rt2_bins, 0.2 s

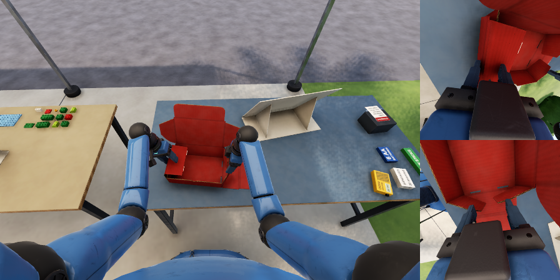R 523 -91 870, 3 20 -98, 100 -10 1, 67. L 544 181 868, 0 -37 -93, -9 -92 37, 42. Base. Head 0 54. Camera 102 0 1634, 59 0 -81, 0 -100 0

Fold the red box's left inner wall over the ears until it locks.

0 128 128 128 128 128 128 70 128 128 128 128 128 128 142 128 128 128 128 128
